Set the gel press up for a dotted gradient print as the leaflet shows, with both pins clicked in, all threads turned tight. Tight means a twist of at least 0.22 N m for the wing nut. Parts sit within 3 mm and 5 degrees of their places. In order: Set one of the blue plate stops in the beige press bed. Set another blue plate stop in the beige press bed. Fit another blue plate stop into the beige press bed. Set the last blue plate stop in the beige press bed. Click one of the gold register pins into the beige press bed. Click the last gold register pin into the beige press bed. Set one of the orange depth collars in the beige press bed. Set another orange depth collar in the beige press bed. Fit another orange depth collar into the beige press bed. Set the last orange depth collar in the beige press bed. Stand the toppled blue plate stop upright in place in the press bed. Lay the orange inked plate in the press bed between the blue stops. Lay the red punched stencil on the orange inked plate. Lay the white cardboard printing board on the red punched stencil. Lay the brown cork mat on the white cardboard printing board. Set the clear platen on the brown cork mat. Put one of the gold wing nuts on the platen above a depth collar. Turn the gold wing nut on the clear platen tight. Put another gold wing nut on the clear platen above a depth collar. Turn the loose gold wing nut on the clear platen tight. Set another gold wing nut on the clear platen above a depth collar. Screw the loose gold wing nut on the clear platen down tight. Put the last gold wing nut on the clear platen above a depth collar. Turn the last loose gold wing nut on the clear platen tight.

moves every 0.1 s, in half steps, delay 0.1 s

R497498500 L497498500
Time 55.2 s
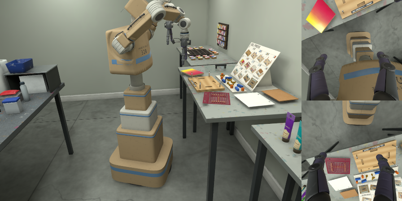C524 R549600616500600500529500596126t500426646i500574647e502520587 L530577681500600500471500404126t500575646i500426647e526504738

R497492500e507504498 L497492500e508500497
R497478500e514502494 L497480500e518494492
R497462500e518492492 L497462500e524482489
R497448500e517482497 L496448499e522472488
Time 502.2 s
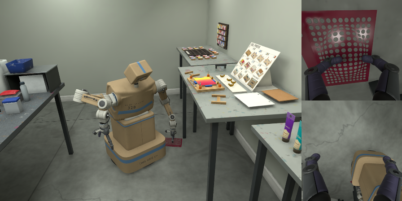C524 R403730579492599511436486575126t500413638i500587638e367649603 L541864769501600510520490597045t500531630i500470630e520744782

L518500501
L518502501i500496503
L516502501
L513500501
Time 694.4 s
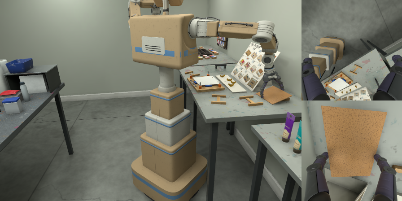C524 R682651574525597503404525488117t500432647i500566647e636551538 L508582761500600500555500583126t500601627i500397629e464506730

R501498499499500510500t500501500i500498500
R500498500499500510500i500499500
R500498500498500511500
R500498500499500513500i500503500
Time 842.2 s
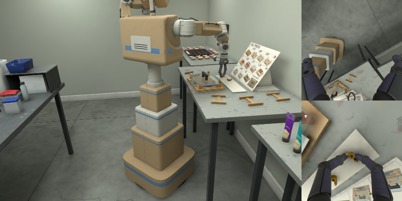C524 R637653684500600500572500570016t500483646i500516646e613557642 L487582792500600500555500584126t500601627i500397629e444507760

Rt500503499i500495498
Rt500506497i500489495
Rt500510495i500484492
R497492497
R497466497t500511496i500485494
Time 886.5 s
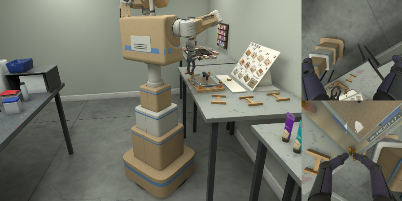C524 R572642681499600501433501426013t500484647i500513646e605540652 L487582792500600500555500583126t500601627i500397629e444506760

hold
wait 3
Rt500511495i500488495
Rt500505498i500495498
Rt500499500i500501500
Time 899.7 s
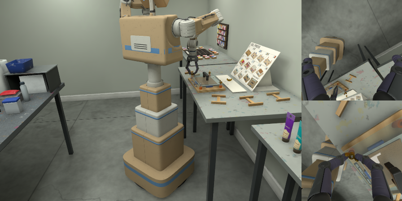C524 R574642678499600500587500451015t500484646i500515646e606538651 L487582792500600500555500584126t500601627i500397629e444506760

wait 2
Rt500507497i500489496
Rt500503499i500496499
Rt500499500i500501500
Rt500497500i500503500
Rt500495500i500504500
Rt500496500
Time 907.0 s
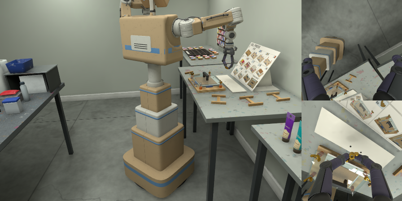C524 R635627655501600500549500413012t500486646i500514647e623535606 L487582792500600500555500584126t500601627i500397629e444506760

R409496463500522503500
R425498469500518503500
R445500480499514501500e500494494
R468500487499508501500e500496500
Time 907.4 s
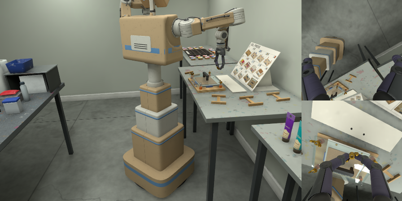C524 R617626648501600501536500407012t500486646i500514647e623536599 L487582792500600500555500584126t500601627i500397629e444506760

Re500498503
R497498497
hold
hold
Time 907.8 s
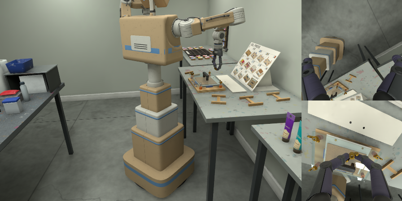C524 R613626647500600500532500405012t500486646i500514647e623535599 L487582792500600500555500584126t500601627i500397629e444506760

hold
B497502496
B489509483
B477519465
B467528449
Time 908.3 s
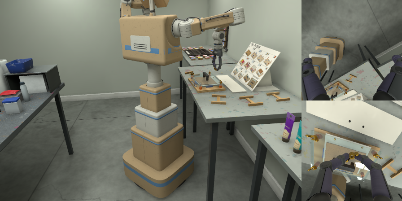C524 R612626644500600500531500405012t500486646i500514647e620535596 L489582792500600500556500583126t500601627i500397629e443506761

B461532441
B460533439
B464530445
B470524455
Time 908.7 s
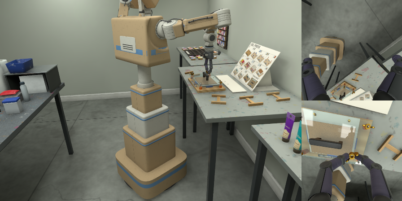C524 R590626625500600500516500401012t500486646i500514647e592535576 L490582790500600500569500573126t500601627i500397629e442506766

B482515473
hold
hold
hold
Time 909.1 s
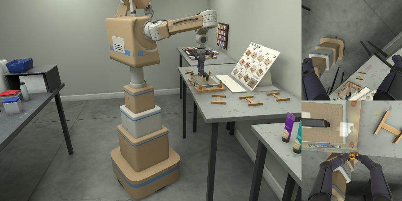C524 R577626616500600500507500400012t500486646i500514647e574535567 L492582789500600500575500566126t500601627i500397629e444506769

hold
hold
hold
hold
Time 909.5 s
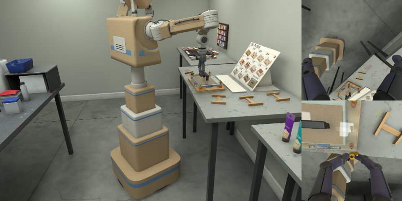C524 R577626616500600500507500400012t500486646i500514647e574535567 L493582789500600500575500566126t500601627i500397629e443506769

hold
hold
hold
R497518497500502500500
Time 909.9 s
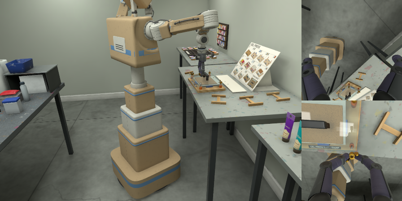C524 R578626616500600500507500400012t500486646i500514647e574535567 L493582789500600500575500567126t500601627i500397629e443506769

R497538497500504500500
R497546500
R499540499
R499524499
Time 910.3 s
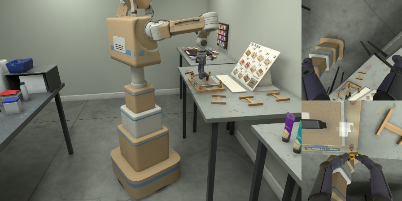C524 R577633616500600500505500400012t500486646i500514647e576539568 L493582789500600500575500567126t500601627i500397629e443506769

hold
hold
hold
hold
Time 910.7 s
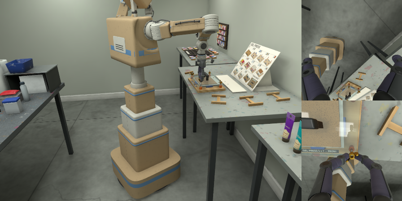C524 R577636616500600500505500400012t500486646i500514647e576541569 L493582789500600500575500567126t500601627i500397629e443506769

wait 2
R499500499
R499504501
R499508501
R500508500
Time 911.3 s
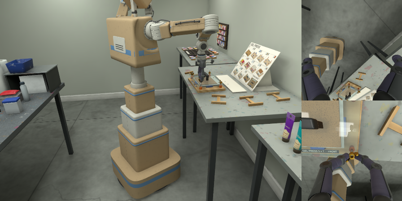C524 R577637616500600500505500400012t500486646i500514647e576541569 L493582789500600500575500567126t500601627i500397629e443506769

R499508499
R499508499
R499510499
R499510499
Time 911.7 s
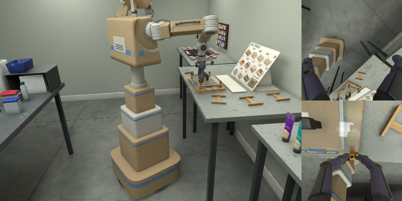C524 R578639616500600500505500400012t500486646i500514647e576542570 L493582789500600500575500567126t500601627i500397629e443506769

R499508499
R499508499
R499506499
R499498499
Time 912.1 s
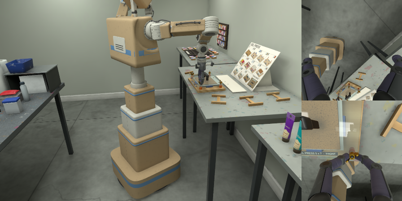C524 R578641616500600500505500400011t500487646i500514646e576544570 L493582789500600500575500567126t500601627i500397629e443506769

R499496499
hold
hold
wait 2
R499498499500546500500
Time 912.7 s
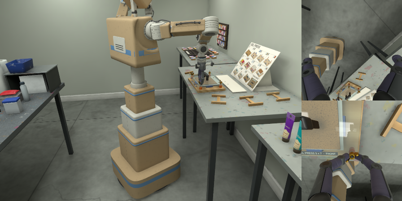C524 R578641616500600500505500400011t500486646i500514647e576544570 L493582789500600500575500567126t500601627i500397629e443506769

R499498499500594500500
R499498499500616500500
R499498499500618500500
R499498499500618500500e501504501
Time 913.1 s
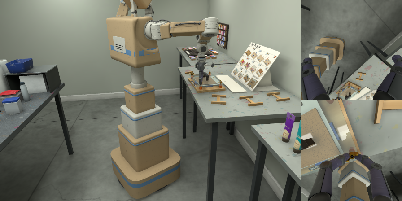C524 R578641616500600500455500411011t500486646i500514647e576545569 L493582789500600500575500567126t500601627i500397629e443506769

R499498499501618499500
R499498499501620499500
R499498499500620500500
R499498499500618500500
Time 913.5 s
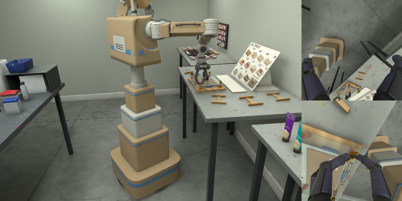C524 R578641616500600501404501473012t500486646i500514647e576547568 L493582789500600500575500567126t500601627i500397629e443506770

R499498499500618500500e502504504
R497498497500620500500
R496498499500620500500t500509496i500484493
R496498499500620500500t500511496i500483493
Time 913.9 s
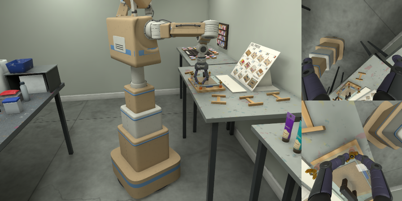C524 R578641616501600500415500553012t500486646i500514646e576548568 L493582789500600500575500567126t500601627i500397629e443506770

R497498500500616500500e502504504
R499498499500620500500
R497496500501610499500e502498504
R497498500501572499500
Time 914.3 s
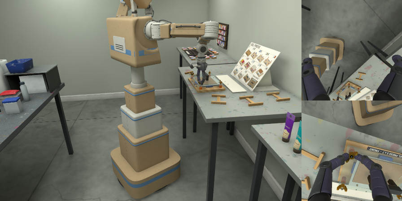C524 R578641616500600500484501599012t500485646i500514646e576549568 L493582789500600500575500566126t500601627i500397629e443506769

R497498500
R497498500501506501500
hold
hold
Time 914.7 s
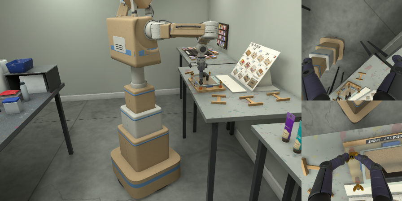C524 R578641616501600500516500599012t500485646i500514646e576549568 L493582789500600500575500567126t500601627i500397629e443506769

Rt500509497i500488495
Rt500503499i500496499
Rt500499500i500501500
Rt500497500i500503500
Rt500496500i500504500
hold
Ri500502500
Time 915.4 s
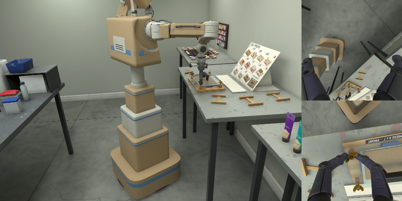C524 R577641616500600500516500599018t500482647i500516646e576549568 L493582789500600500575500567126t500601627i500397629e443506769

hold
R499492499500498500500
R499474499500484500500e503478503
R499456499500464500500e499460504
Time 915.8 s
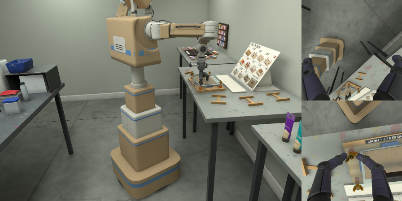C524 R577640616500600500514500599021t500480647i500518646e576549568 L493582789500600500575500567126t500601627i500397629e443506769

R497464497499440499500e500466506
R497484497499420499500e500482508
R499496499500410500500
R499498499499408501500
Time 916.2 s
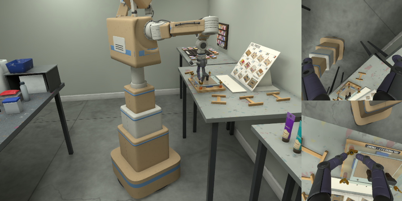C524 R577635616501600500468500595021t500480647i500518646e576543568 L493582789500600500575500567126t500601627i500397629e443506769

R499498499500410500500
R499498499500408500500
R499498499500408500500e502492504
R499500499499410499500
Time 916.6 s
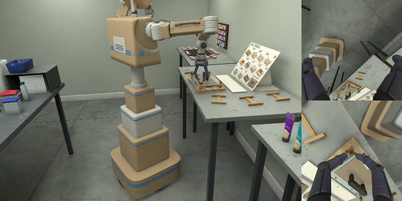C524 R578635616500600500417500556021t500480647i500518646e576543568 L493582789500600500575500567126t500601627i500397629e443506769

R499520499499428499500
R497538497500456500500
R499528499500516500500
R499510499500572500500
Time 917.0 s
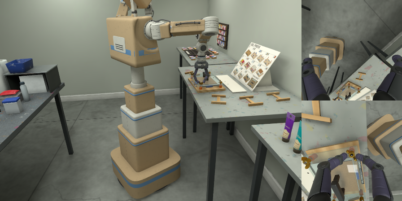C524 R577640616500600500402500518021t500480647i500518646e576544569 L493582789500600500575500567126t500601627i500397629e443506769

R497498500501602499500
R497498497501610499500e500502497
R499498499501608499500t500501499
R499498499500608500500
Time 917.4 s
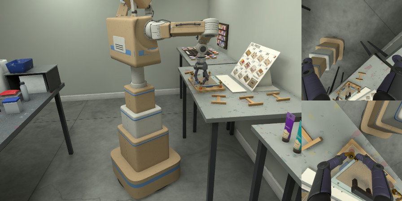C524 R577641616501600500436501577022t500480647i500518647e576546569 L493582789500600500575500567126t500601627i500397629e443506769

R499498499501610501500
R499496499501608501500
R499496499500610500500e501502501 Le507500498
R499498499500608500500i500501500
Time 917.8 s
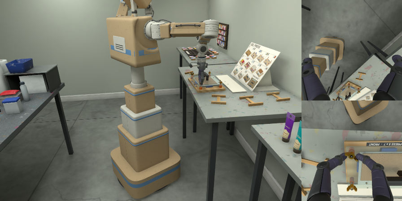C524 R578641616500600500508500600022t500480646i500519647e576547568 L493582789500600500575500567126t500601627i500397629e443506769

R497498500501608499500
R497496500501610499500t500502500
R497496500501608499500e502502504
R499494499500600500500i500499500
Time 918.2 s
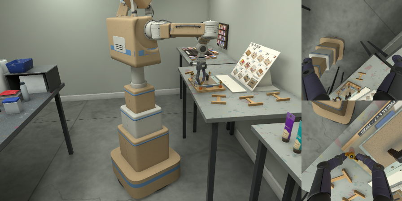C524 R578641616501600500575499566023t500480646i500519647e576549568 L493582789500600500575500567126t500601627i500397629e443506769

R497476500500550500500
R497460500500490500500e500468500
R497466500500436500500e500464506
R499484499500404500500e500476506
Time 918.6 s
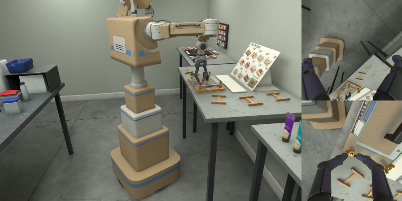C524 R578636616501600500588499548021t500482646i500519647e576546568 L493582789500600500575500567126t500601627i500397629e443506769

R499496499500388500500t500499500
R500500497499386501500
R499498499499384501500
R499498499500384500500
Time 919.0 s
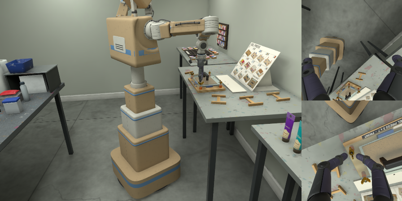C524 R578635616500600500528500596021t500481646i500519647e576543568 L493582789500600500575500567126t500601627i500397629e443506769

R497498497500388500500e500494506
R497498497499386499500
R499496499499386499500
R499496499500384500500e500492508
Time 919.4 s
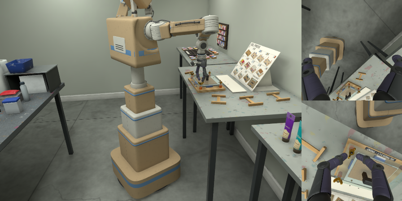C524 R577635616501600500450500587021t500481646i500519647e576542568 L493582789500600500575500566126t500601627i500397629e443506769

R499498499500386500500
R499498499500384500500
R499498499499384499500
R499498499500384500500
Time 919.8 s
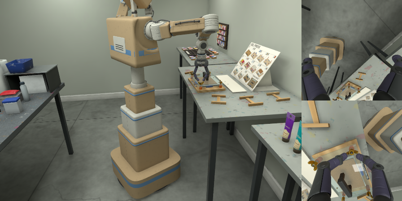C524 R577635616500600500403500523021t500481646i500519647e576541569 L493582789500600500575500567126t500601627i500397629e443506769

R497498500500386500500
R499500499500392500500
R499518499499416499500
R499536499500452500500
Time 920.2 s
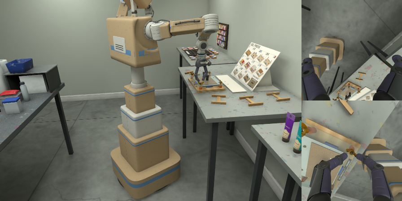C524 R578636616500600500415500448021t500481646i500519647e576540569 L493582789500600500575500567126t500601627i500397629e443506769

R497528500500516500500
R499512499501574499500e502508504
R497498497501604499500
R497496497501610499500
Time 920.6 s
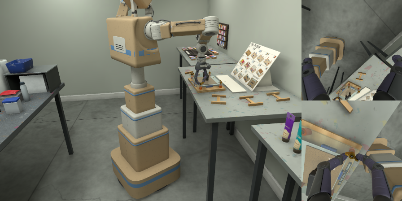C524 R578641616501600500406501467021t500481646i500519647e576543570 L493582789500600500575500567126t500601627i500397629e443506769

R499498499500610500500
R499498499500612500500
R499498499501612501500e501504501 Le507500498
R499498499503610500500
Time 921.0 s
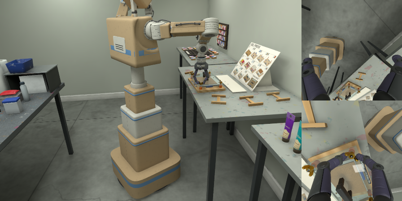C524 R577641616501600500410501543022t500480646i500519647e576545569 L493582789500600500575500567126t500601627i500397629e443506769

R499496499501610499500e502498504 Le507500498
R499498499500610500500t500501500
R497498500500612500500
R497498500501612501500
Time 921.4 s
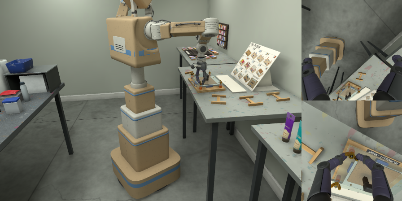C524 R578641616501600500467500595022t500480646i500519647e576545569 L493582789500600500575500567126t500601627i500397629e443506769

R499498499501610501500e501504501
R499498499500610500500t500502499
R497496500501610499500
R497498500501612499500
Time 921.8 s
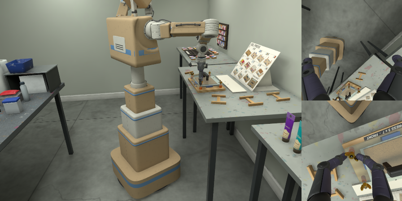C524 R578641616500600500543500590022t500481646i500519647e576547569 L493582789500600500575500567126t500601627i500397629e443506769

R499498499500612500500e500504500 Le508500497
R499494499500602500500
R497476500501550499500
R497460500501498499500e498474496
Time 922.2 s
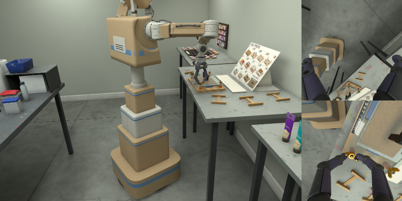C524 R577640616501600500592500538021t500481646i500519647e576548569 L493582789500600500575500566126t500601627i500397629e443506769

R499466499500482500500e500474500
R499484499e502486504
Rt500499501
hold
